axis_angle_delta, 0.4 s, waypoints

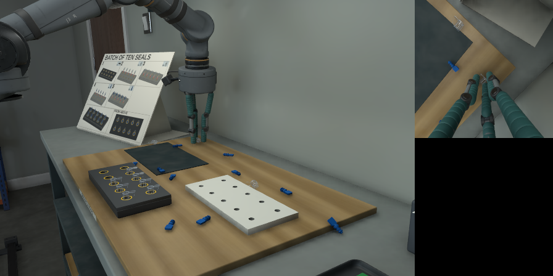R 677 91 27, 1 12 -99, 10 99 12, 20. Base. Camera 223 -794 278, 47 85 -25, 87 -49 -4

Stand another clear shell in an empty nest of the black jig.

position: 0.1 0.0 0.0; gripper: 1.2
